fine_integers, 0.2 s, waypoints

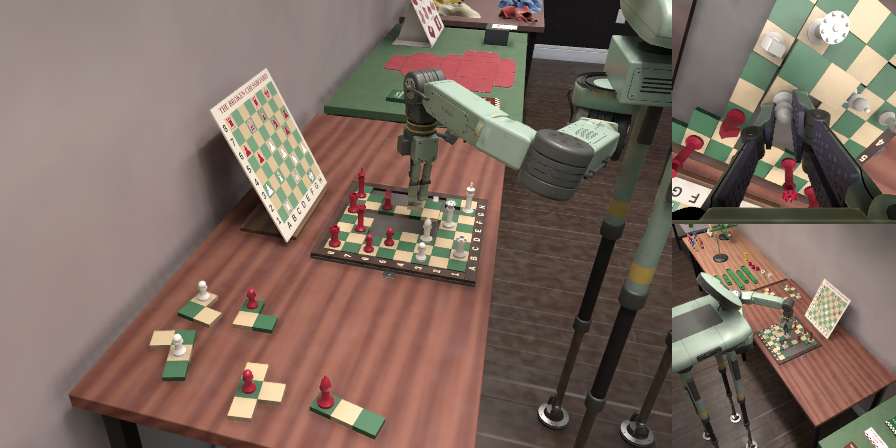R 591 60 97, 0 0 -100, -46 89 0, 15. Base. Camera 512 1240 731, 19 -83 -53, -97 -22 1
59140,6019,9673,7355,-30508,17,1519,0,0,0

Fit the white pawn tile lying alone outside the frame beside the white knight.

59139,5974,7276,7376,-30544,33,0,5,0,0
